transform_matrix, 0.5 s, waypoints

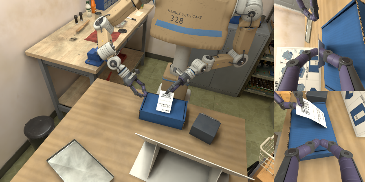R 388 -132 141, 10 78 -61, 99 -12 0, 0, tips 0 -6 145, 0 8 146. L 340 -14 151, 73 -54 -42, -50 -2 -86, 0, tips 0 5 145, 0 -7 146. Base. Camera 1150 59 887, -70 -22 -68, -33 94 4
right matrix: 0.073 0.993 0.096 0.388 0.610 -0.121 0.783 -0.132 0.789 0.002 -0.615 0.141; gripper: 0.000; thumb: 0.000 -0.006 0.145; index: 0.000 0.008 0.146
left matrix: -0.457 -0.502 0.734 0.340 -0.844 -0.016 -0.536 -0.014 0.281 -0.865 -0.416 0.151; gripper: 0.000; thumb: 0.000 0.005 0.145; index: 0.000 -0.007 0.146
base: 0.000 0.000 0.000

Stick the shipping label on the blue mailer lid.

right matrix: 0.063 0.995 0.082 0.393 0.611 -0.104 0.785 -0.122 0.789 0.001 -0.614 0.138; thumb: 0.000 -0.004 0.144; index: 0.000 0.004 0.145
left matrix: -0.455 -0.507 0.732 0.336 -0.842 -0.021 -0.539 -0.015 0.288 -0.862 -0.418 0.131; thumb: 0.000 -0.003 0.141; index: 0.000 0.007 0.139
